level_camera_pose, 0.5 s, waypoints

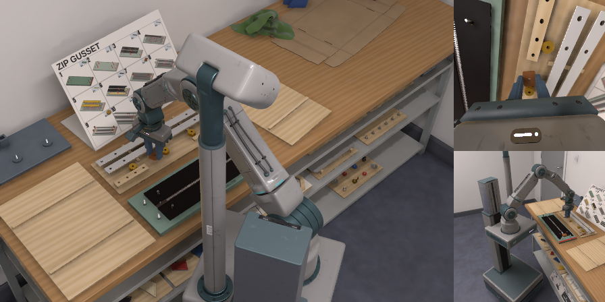R -216 1331 1270, 0 100 1, -87 -1 50, 25. Base. Camera 1379, 0 72 69, 100 0 0
R446833568500600501413499550025 B500500500

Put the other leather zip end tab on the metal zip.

R451827541500600501402500478019
